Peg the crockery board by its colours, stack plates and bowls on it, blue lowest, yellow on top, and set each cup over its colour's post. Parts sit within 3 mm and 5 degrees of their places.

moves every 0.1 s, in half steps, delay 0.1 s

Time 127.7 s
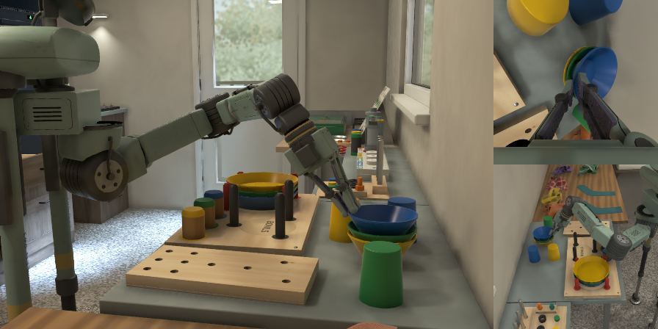C510 R545561486552583479576444468007e480527582

R468420532500508500500
R452436548500518500500
R438458562500524500500
R430478570500524500500
R428492570500524500500e432546564
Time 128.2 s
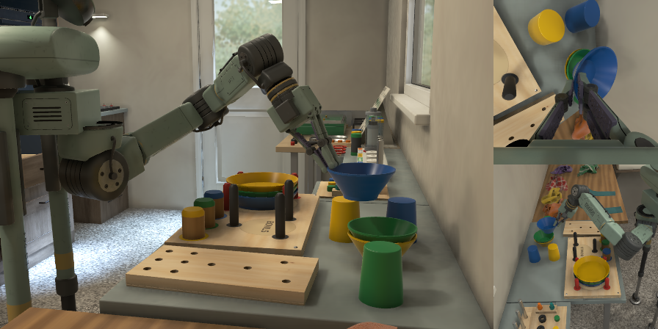C510 R533544498549582472571443459007e467529594

R428496570500524500500
R426496572500526500500
R428498572500524502500
R428498572500524502500e432556538
R428502572502524502500
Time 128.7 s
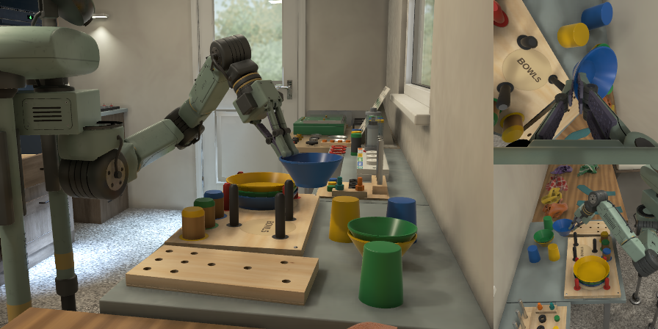C510 R514543517542582462560443445007e449544607

R434514566502524500500
R444532554500522502500
R462554538500514502500
R480564520e464564506
R492554508e474542502
